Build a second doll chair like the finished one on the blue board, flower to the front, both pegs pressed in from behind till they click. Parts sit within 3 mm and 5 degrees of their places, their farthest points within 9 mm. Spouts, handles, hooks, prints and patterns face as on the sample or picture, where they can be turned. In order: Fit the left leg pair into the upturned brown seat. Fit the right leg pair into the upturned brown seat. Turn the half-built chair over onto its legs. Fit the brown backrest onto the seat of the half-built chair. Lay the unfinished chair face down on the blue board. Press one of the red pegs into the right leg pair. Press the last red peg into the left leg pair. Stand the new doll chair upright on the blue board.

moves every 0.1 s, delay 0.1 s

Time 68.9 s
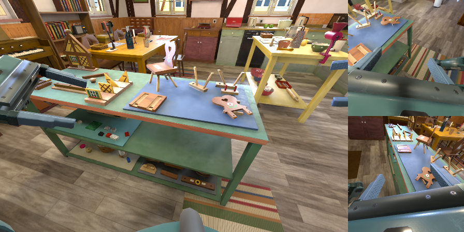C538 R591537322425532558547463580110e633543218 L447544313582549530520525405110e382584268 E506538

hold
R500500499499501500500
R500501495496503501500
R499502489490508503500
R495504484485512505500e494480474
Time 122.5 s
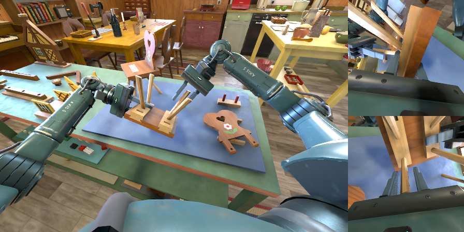C544 R503582349438575475422447533035e589568315 L477584338592532476461586467029e415576278 E480543

R522474509
R527467511500501500500
R525469509498507498500
R519477505496512496500 L500499500499500499500
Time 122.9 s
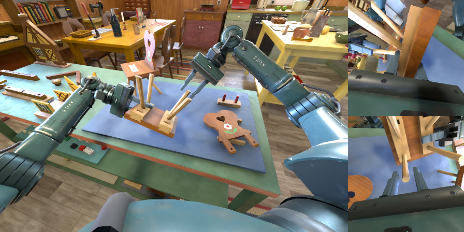C544 R512572353438574476423446534035e591563315 L477583338592532476461586467029e415576278 E480543

R513484501495515495500 L501497500497498499500
R508491498495517494500 L502493499494496500500
R508495496495517494500 L503490498490493500500
R509496495495516495500 L504488498486491499500
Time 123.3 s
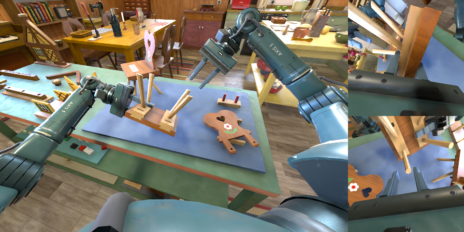C544 R518564354439577484429455554035e595558313 L478582338592532478462584462029e414576277 E480543

R511497495495517495500 L504488499485489499500
R513499494494517495500e516492488 L504489499485489500500
R515501492494517495500e517490487 L504491499484490499500
R516501491495516494500 L504492499484490498500
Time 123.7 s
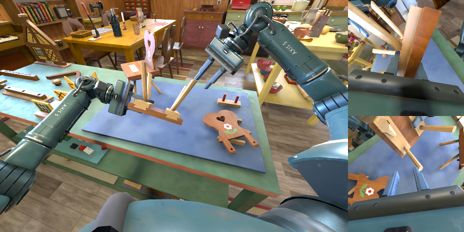C544 R523563351442581493442465574035e602556309 L480578338595528486469573439029e410578274 E480543

R516502491495516494500 L504494499485489498500
R516503491495517495500 L504494500485490498500
R516504491495517495500 L505496500484490498500
R515504492494516495500 L505497500484490497500
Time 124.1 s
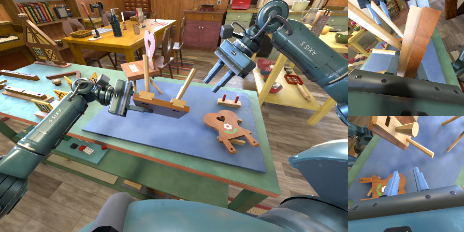C544 R530564347448585501461475589035e609552303 L481576338597524496482557420029e406581271 E480543

R513504493494516494500 L504498500485490497500
R512505493495517494500 L503499501484490497500
R511506494495517495500 L503497501484491496500
R510506495495517495500 L504496502485491495500
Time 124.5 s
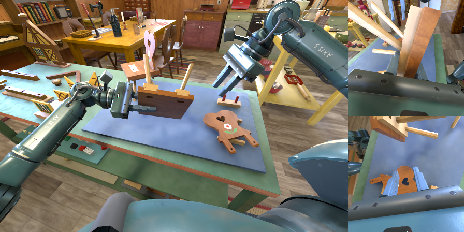C544 R536566344456589506483485597035e613550298 L483575338597522506497536407029e404583267 E480543

R509507496495516494500 L504496503485491495500
R509507496494516494500 L504495503484491495500
R509507495494517495500 L503494504484491495500
R508506495495517495500 L503494505485491494500
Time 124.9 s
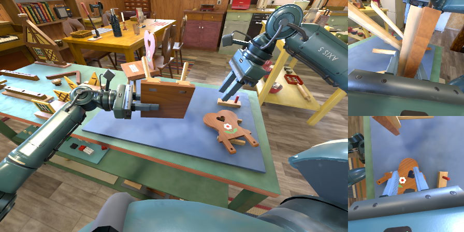C544 R540569342465593508508494600035e614549296 L485574339597518515513512402029e402584265 E480543

R508507495495516494500 L503492505485491494500
R507507496495516494540 L503492506485492493500
R507507496495517495540 L503491506485492493500
R507506496495517495540 L503491507485491493500
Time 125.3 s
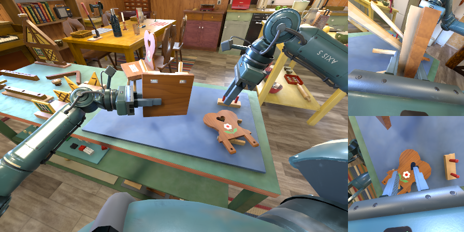C544 R544572340475596508532500595037e614549296 L487571342596514525526487404029e400583264 E480543

R506506496494517495540 L502490507485491493500
R505506497494516495540 L502492508486492492500
R505507498495516494540 L503493509486492491500
R504507497495517494537 L504494509485493491500
